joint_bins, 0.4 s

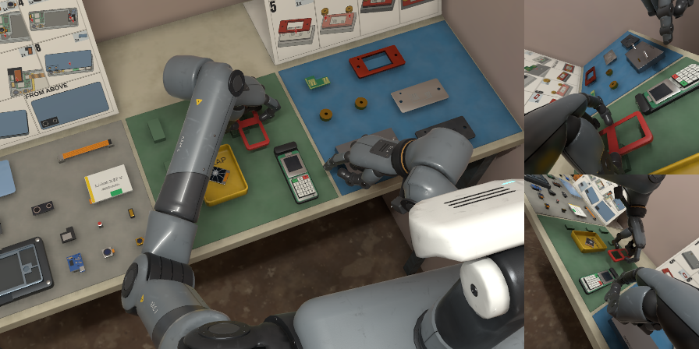R joints -2 28 -31 140 18 -83 12, 420 -92 74, 1 1 -100, 82 57 1, 0, tips 35 77 94, 30 110 121, 6 40 65, -13 38 59. L joints 35 20 -23 85 57 -79 -41, 616 70 36, 1 0 -100, -28 96 0, 25, tips 17 -18 108, 27 -75 109, 6 -44 65, -13 -42 59. Torso joints 690. Base. Camera -57 234 1087, 46 -14 -88, -24 -97 2

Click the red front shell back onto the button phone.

128 128 128 128 128 128 128 0 128 128 128 128 128 128 128 128 128 128 128 128 88 121 110 193 98 121 161 27 128 128 128 128 128 128 128 127 127 128 127 127 128 128 128 128
